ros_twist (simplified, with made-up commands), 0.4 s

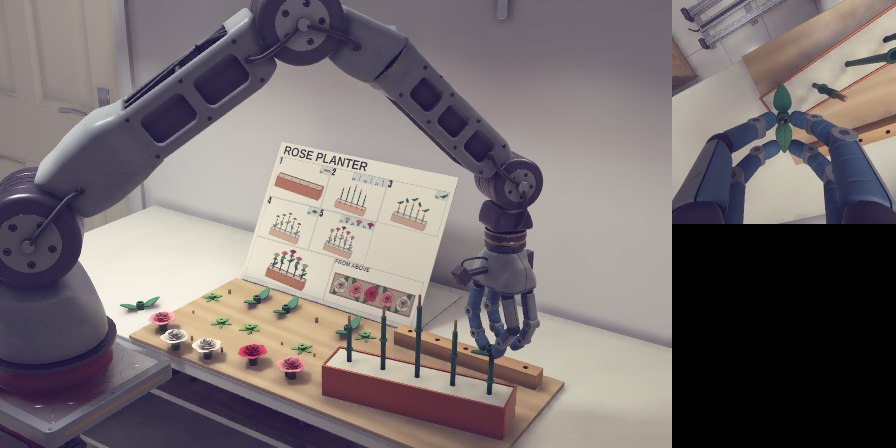R 686 -452 146, -5 -5 -100, 38 92 -6, 13, tips 18 -15 146, 18 14 147, -18 12 146, -18 -12 145. Base. Camera -416 -927 802, 76 53 -37, 57 -82 0

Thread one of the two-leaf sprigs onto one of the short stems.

twist: {linear: {x: 0.004, y: -0.002, z: -0.008}, angular: {x: 0.14, y: -0.01, z: 0.07}}
gripper: {position: 0.000}
thumb: {thumb_x: 0.000, thumb_y: 0.000, thumb_z: 0.000}
index: {index_x: 0.000, index_y: 0.000, index_z: 0.000}
middle: {middle_x: 0.000, middle_y: 0.000, middle_z: 0.000}
ring: {ring_x: 0.000, ring_y: 0.000, ring_z: 0.000}
cmd_vel: {linear: {x: 0.000, y: 0.000}, angular: {z: 0.000}}
